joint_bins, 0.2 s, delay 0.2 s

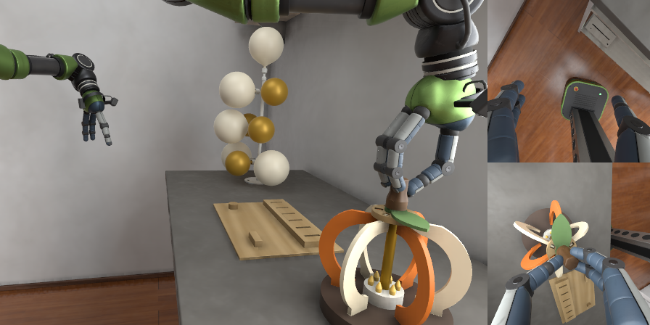R joints 46 37 53 6 -71 161, 483 -647 999, -31 17 -94, -82 45 35, 10, tips 0 -16 144, 12 11 146, -12 13 146. L joints 30 -18 110 41 -102 71, 346 280 946, 11 -1 -99, 14 -99 2, 126, tips 0 75 145, 12 -74 147, -12 -74 147. Torso joints 814. Camera 45 -842 1098, 62 76 -19, 78 -63 5

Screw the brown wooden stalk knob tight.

128 128 127 128 128 128 31 128 126 129 128 132 128 128 132 128 128 128 128 128 128 128 255 128 128 128 128 128 128 128 128 128 128
